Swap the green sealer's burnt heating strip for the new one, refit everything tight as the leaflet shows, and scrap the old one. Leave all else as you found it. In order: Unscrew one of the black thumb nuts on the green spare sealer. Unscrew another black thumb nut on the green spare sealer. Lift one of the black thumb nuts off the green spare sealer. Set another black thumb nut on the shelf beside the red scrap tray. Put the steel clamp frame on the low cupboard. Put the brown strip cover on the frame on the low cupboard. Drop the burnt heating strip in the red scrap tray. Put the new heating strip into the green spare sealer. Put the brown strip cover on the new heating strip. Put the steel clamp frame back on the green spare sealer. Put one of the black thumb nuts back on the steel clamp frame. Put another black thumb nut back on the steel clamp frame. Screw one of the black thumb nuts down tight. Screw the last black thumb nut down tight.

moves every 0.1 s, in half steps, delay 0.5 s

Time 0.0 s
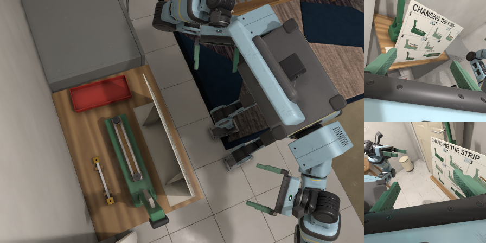C571 R551723364494534406401509509110e517767442 L581744279412533535521461590110e648797235

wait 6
R496502498501502498500 L497500501498502499493
R483516489509508491500 L480502504489510499500
R469530478519516485500 L461502507478518500492
R461536474522518482500 L454502508473522500500
R461536474522518482500 L454502508473524500493
R461536474522520482500 L453502510473524500500
R461536474522520482500 L457502510473522500500
R463536475523520480500 L475502505482512500500
R467532477521518481500
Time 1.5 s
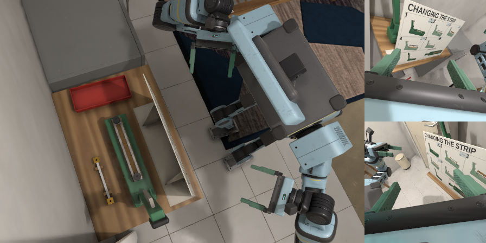C571 R546727361490543410403515518110e516766442 L576744280416537539530471591096e646794234

R480520486512512490500 L500500500500500500500
R493508496504504497500 L500500500
hold
R500498500500500500500
hold
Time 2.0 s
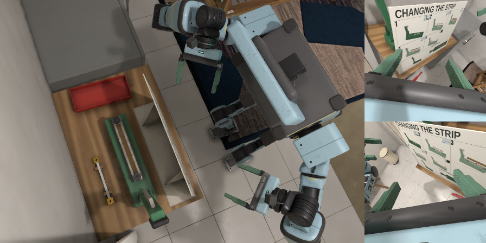C571 R536737354485563423412527539110e516762437 L566745282423546544545489589089e638786232

hold
R502494501 L500494500e507492499
R502482501e503482504 L502482501e517476497
R502470501e505470507 L503470499e522462495
R502462501e507460508 L503462499499500502500e521454497
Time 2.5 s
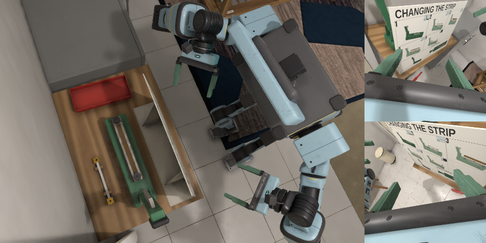C571 R534739353484566426414528543110e515761436 L566745282423546545545489589089e637786232

R502452501e506452505 L500452500e517446497
R500444500e507446504 L499444502e511438496
R500450500e507450504 L500448500e507444499
R500454500499500502500e506454505 L500452500e509450500
R500456500e506456505 L500456500e511454501
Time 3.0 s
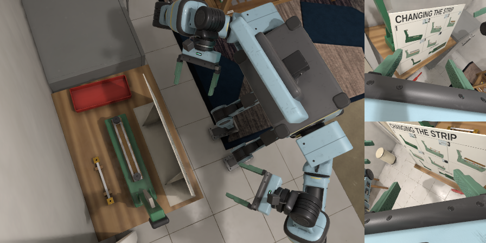C571 R534734353484566426414528543110e516757436 L566740281423546544545489589089e640781231

R500452500e506452505 L500452500e508452502
R500452500e506452505 L500454500e508452502
R500454500e508452506 L500454500e511452501
R502454501e508452506 L502454501500500500500e511450501
R502456501e508456506 L502456501e510454503
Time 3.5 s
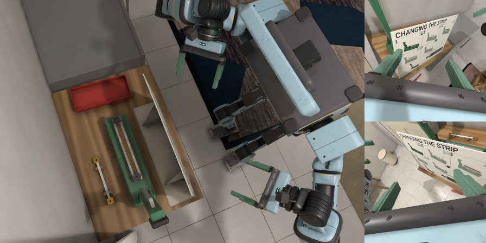C571 R534720353484565426414527543110e518744437 L566726282423545544545490589089e643766231

R500456500e508454506 L500456500e510454503
R500458500e509456509 L500458500e512454504
R500456500e511454510 L500456500e512452504
R500456500e513454511 L500456500e513452504
R500458500e513454511 L500458500e515452505
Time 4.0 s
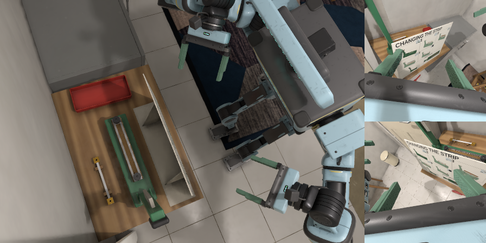C571 R535707353484565426414527543110e520731439 L567713282423545544545490589089e645753231

R498464499e514460512 L498466499e517456506
R498474499e517466515 L498474499e523460507
R496488498501500498500e513480513 L498488499e521472506
R496502498 L496500498501500498500e512488504
L496506498
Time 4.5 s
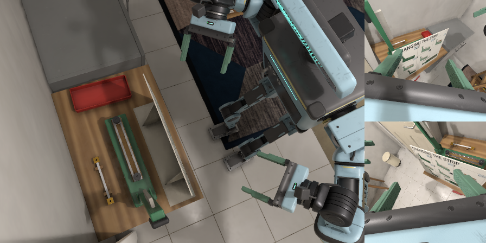C571 R535695353484565426414527543110e523718441 L567701282423545545545490589089e648739232

hold
hold
hold
hold
B503496502
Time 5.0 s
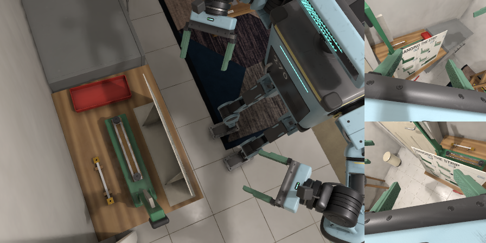C571 R534692353485566426414528543110e526711444 L566698281423546545545489589089e653731234

B509491505
B515484508
B520478511
B525474514
B529470516
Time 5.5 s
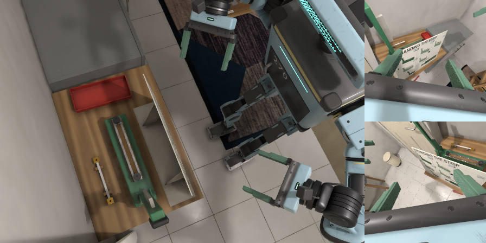C571 R534692353484566426414528543110e526711444 L566697281423546545545489589089e652731234

B531467517
B533466518
B533466518
B532466518
B530468517
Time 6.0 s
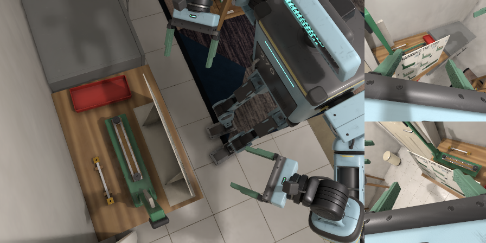C571 R522691354487566426412528540110e512711445 L556697284421545542541489590089e646731239

B527472515
B524476513
B519480511
B513486508
B508492504
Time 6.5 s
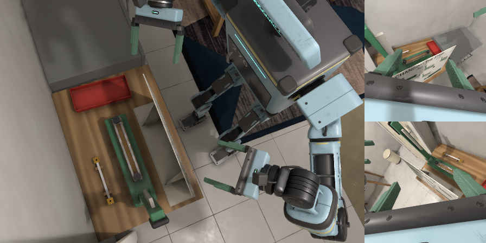C571 R499692355492566425410528534110e484711445 L539697287419546536535489593089e631731249

hold
R504498498
hold
hold
L499500502
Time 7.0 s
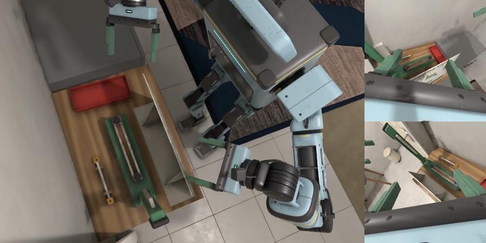C571 R486692355496566425409528530110e466711444 L528697289417546533531489594089e621731254

hold
hold
hold
R506534470512508496500 L473510518493514500496
R510568444523518492500 L445520537484528499491
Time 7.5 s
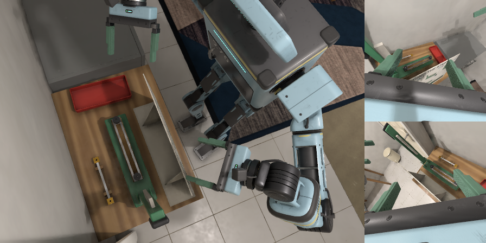C571 R486691355495566425409528530110e465711444 L528697289417545533531489594089e621731255

R505584437526524494500 L434528542481532496500
R498584447524526497500 L437528541480530498495
R491584464523526499500 L442530545480530498500
R483582476522528500500 L446532545477528498496
R470580484519530504500 L448534539475528497500
R462578491518532505500 L450536533473526496495
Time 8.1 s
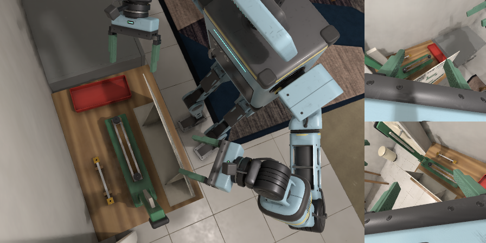C571 R487699349493572431412528538110e465711438 L523699293421548538541494591080e613732255

R454572502516532509500e502508494 L455540530473524496500
R448566512515532510500e498492506 L458542525472524498496
R439558521514532512500e496492512 L461540517471522497500
R440550524511530512500e498504510 L463542508469520495496
R461528517506518509500 L468540497468518497500
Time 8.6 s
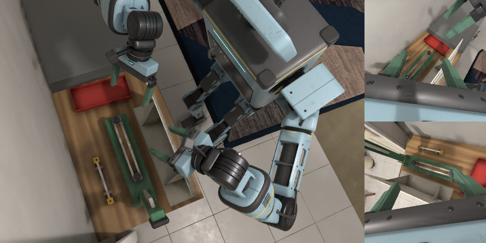C571 R483721339478585451425518564110e466713426 L507708304434559548564510576071e591732258

R487512505 L472540488468516497495
L474538477466516496500
L476532468466514496496
L481528457465512495500
L483524447465510495496
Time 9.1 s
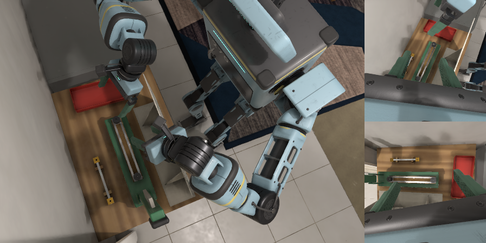C571 R468738343459587473447502585110e466714427 L495719309447573543579525555058e578729263

L488516438465510495500
L491508435466508496500
L495504458480504498500
L499502484
L500500497497500500500
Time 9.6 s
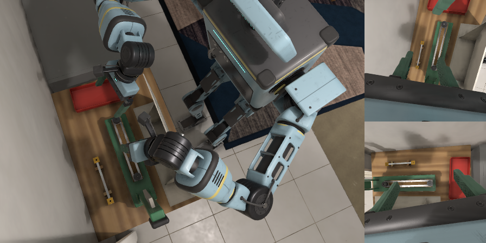C571 R467740344457586475449500586110e466714427 L488729302455586525587536533049e572725266

hold
hold
hold
Le509484494
Le518464488
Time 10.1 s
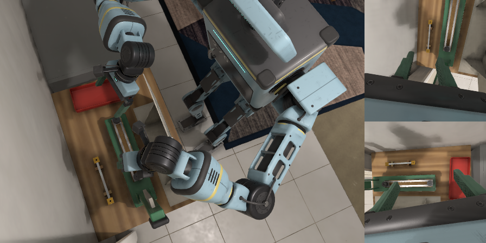C571 R467740343457586474449500586110e466714427 L486732290459591507590539520045e572721266

Le521452488
Le520452489
Le517450493
L500502500e519452494
Le517450497
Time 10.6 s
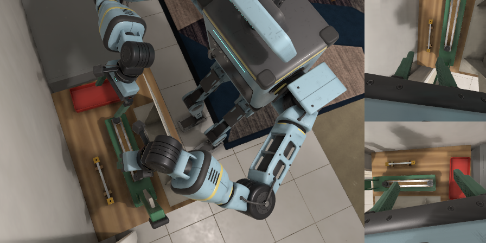C571 R467740343457586474449500586110e466714427 L486732290458591507590540519045e572719265

Le514452500
L501498498e516452501
Le514450505
L501502498e513452506
R500498500 Le513450509
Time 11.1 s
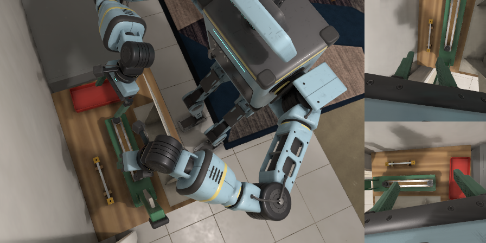C571 R467740343457586474449500586110e466714427 L486731290458591507590540520045e577706263

Le508450513
L500498500
L501500498
hold
hold
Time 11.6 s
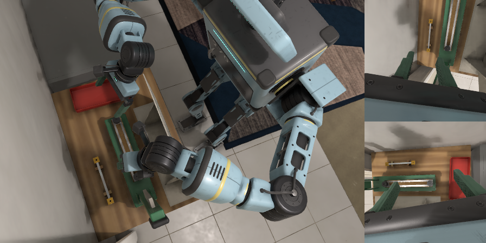C571 R467740343457586474449500586110e466714427 L486731290458590507589540520045e581693264

hold
R500516503500514493492 L504530501494512491500
R502534501501526484485e502506490 L509562501491526481500
R502544501501530481500e504508488 L509578501490532479500
R502540501500532483492e501504491 L509574501489532480500
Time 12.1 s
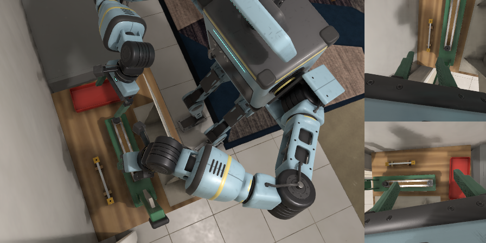C571 R467740343457586474449500586110e466714427 L486732290458590507589540520045e582687265

R502542504503532482500e502510490 L512574501489530480500e470522508
R503540502503530482492e504516488 L512574501489530480500e468522511
R504540501500530483500e503510492 L510570500489530480500
R503544502500532483493e501504496 L510576500490532479500
R503540502503532482500e502508494 L510574500492532480500
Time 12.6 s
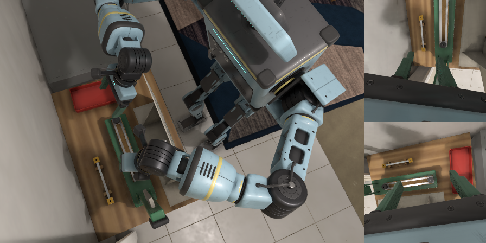C571 R467746344461590481463504593095e466716425 L488742291469595508595531504045e578690266

R504538501503530482492 L510574500491528481500
R504538501500530483500 L507574500492522487500
R504540501500532483492 L504572501494516491500
R504540501500532483500 L501544498496508495500
R506540499500530483493 L500514500
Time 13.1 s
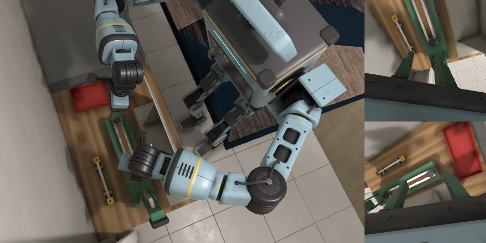C571 R468757344472596491493507600072e467718423 L490762291488599505596512473045e570697269

R504544501501530481500
R504548501501530484497
R503552500501522488500
R501548498500514493500
R500530500501506496500
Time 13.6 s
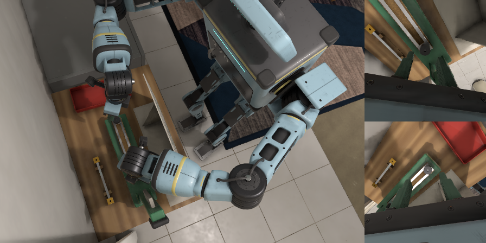C571 R469768345487599498523505597056e468724421 L492780291500600500590499456045e563706272

hold
hold
R500500500
R500504500500500500494 L500506500500500500495
R500528500 L502532501
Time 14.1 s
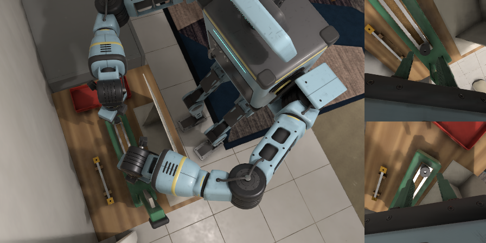C571 R470781345499600500545500589046e469732421 L492780290500600499590499456045e563706272

R498550499 L500556503
R498552499 L500556503
R500534497 L499538502
R503516500 L500518500
R502504501
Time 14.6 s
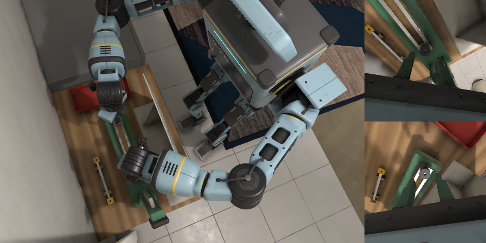C571 R470783344500600500545500589040e469733421 L492781291500600499590500456040e563706272

hold
R500500500500500500460 L500500500500500500460
hold
hold
R500500500
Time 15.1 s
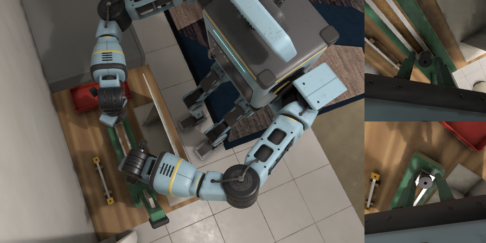C571 R470792344500600500545500589040e471738421 L492792291500600499590499456040e562712273

R500500500500494500500 L500500500500492500500
R500500500499454502500 L500500500500454500500e499492502
R500500500499412502500 L500500500499412502500
R500500500497392500500 L500500500499392502500
R500500500497388500500 L500500500499388502500
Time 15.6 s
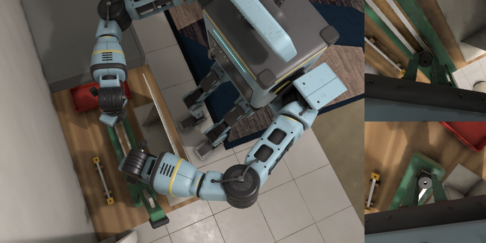C571 R470792344500600500545500589026e471738421 L492792291500600499590499456025e562712273

R500500500497388500500 L502500501498388503500e499488502
R500500500497388500500 L503500500498388503500
R500500503497388500500 L503500500498388503500
R500500503497388500500 L503500500498388503500e498488503
R500500503498388499500 L503500500498388503500
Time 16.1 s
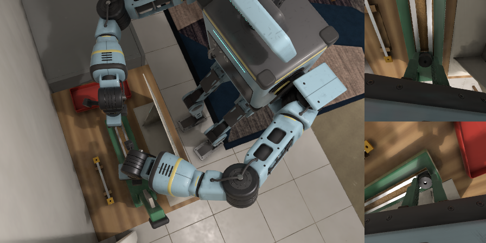C571 R470792344500600500482500598025e470736421 L492792291501600500598499519025e561711273

R500500503500388500500 L503500500496388502500
R499500502500390500500 L503500500497390500500
R499500502498390499500 L503500500497390500500e495484507
R499500502498388499500 L503500500496388502500
R499500502498394499511 L503500500496394502511
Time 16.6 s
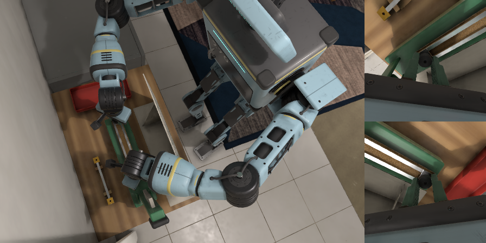C571 R470792344500600500406500534025e469733421 L492792291500600500533499595025e561709274

R499500502500434500500 L502500501497434500500
hold
R500500500
R500500500500508500500 L501500498498508499500
R500500500500546500500 L501500498501546498500
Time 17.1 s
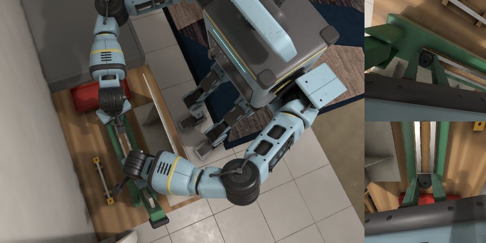C571 R470792344500600500423500436025e469730421 L492792291500600500435499576025e560706275

R500500500500588500500 L500500500501588498500
R500500500500608500500e499502502 L500500500501608498500
R500500500500612500500 L499500502501612498500
R500500500500612500500 L500502500501612498500e501506498
R500500500501612498500 L502500501501612498500
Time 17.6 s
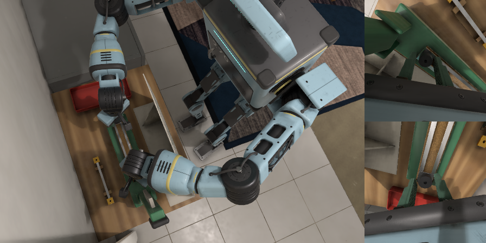C571 R470792344500600501432500427036e469730421 L492792291500600499426501567036e560705275

R500500500501612498500 L500498500501612498500
R500502500503612500500 L500502500501612496500
R500500500502612501500 L498500499501612498500
R500498500500612500500 L500500500501612498500
R500500500500612500500 L500500500501612498500
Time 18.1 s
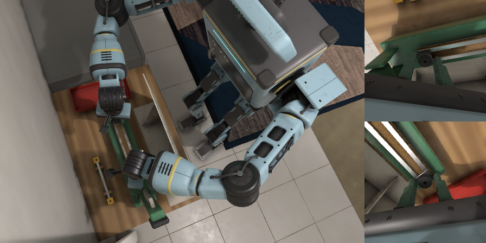C571 R470792344500600500402500518036e469731421 L492792291500600500517500599036e561708274

R500500500501612498500 L500502503502612497500e500504500
R500500500501612498500 L500500500502612497500
R500500500500612500500 L500498500501612498500
R500502500502612501500 L500500500501612498500
R500500500501604498500 L500502500501604498500
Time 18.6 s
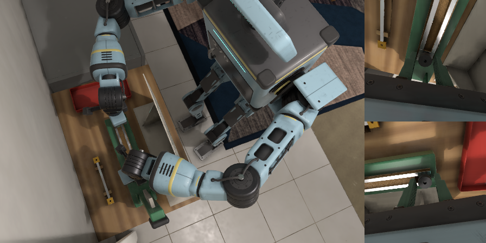C571 R470792344500600500466500594036e470734421 L492792291500600499594500535036e561710273

R500500500501566498500 L500500500501566498500
R500500500
hold
R500500500500500500464 L500500500500500500464
R500500500
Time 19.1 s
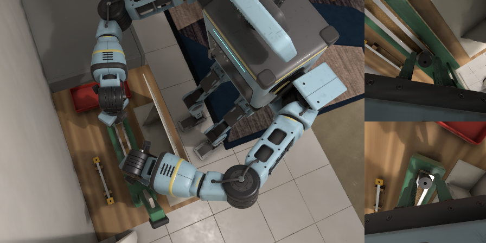C571 R470792344500600500564500577036e471738422 L492792291500600500578500437036e562712273

hold
hold
R500500500500492500500 L500500500500492500500
R500500500499452502500 L500500500499452502500e496492502
R500500500499412502500 L500500500499412502500
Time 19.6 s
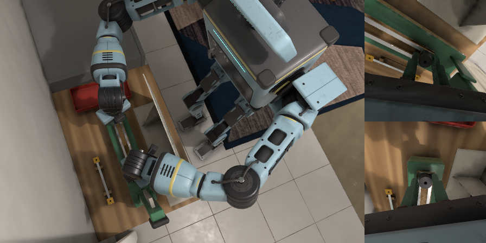C571 R470792344500600500578500563026e471740421 L492792291501600500564500423026e562713272

R500500500499392502500 L500500500499392502500
R500500500499388502500 L500500500498388503500
R500500500497388500500 L500500500498388503500e498488503
R500500500497388500500 L501500498498390503500
R500500500497388500500 L501500498499388502500
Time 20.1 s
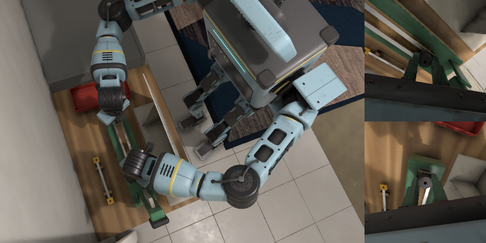C571 R470792344500600500561500580026e471739421 L492792291501600500580500441025e562712273

R502500501497388500500 L501500498499388502500
R500500503497388500500 L503500500498386503500e496488502
R500500503497388500500 L503500500496388502500
R500500503498388499500 L503500500496388502500
R500500503500388500500 L503500500496388502500
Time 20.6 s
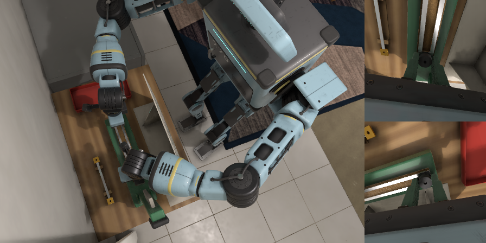C571 R470792344500600501462499593026e470735421 L492792291500600500592500538025e561710273

R500502503500388500500 L504500501498388503500e495486504
R499502502498388499500 L504500501499388502500
R499502502498390499500e497484500 L504500501497388500500
R499502502500396500500 L504500501497396500500
R498502503500434500500 L503500502498434499500
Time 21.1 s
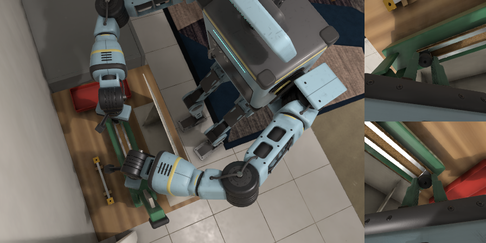C571 R470792344500600500401500514026e469732421 L492792291500600500512500599025e560708274

R499502502500476500500
hold
hold
hold
R499502502500502500510 L503500502500500497510
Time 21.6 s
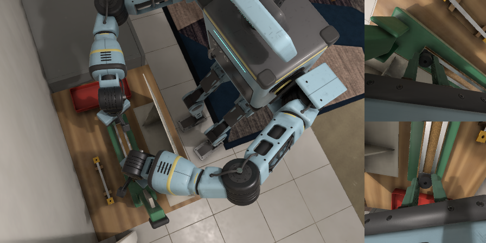C571 R470792344500600500433500425026e469729421 L492792291499600500425500566025e560705275

hold
hold
hold
R500500500500524500500 L501500498500526500500
R500500500500568500500 L500500500500570500500
R500500500502600501500 L500500500501600498500
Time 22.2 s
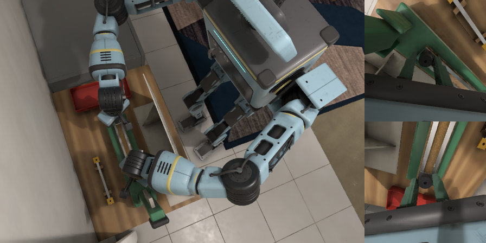C571 R470792344500600500437500423036e469729421 L492792291500600500421500562035e560705275

R500500500502612501500 L498500499502610497500e501508498
R501500498500612500500 L498502499501612498500
R500500500501612498500 L499502502501612498500
R500500500501612498500 L502500501501612498500
R500498500500612500500 L500500500501612498500
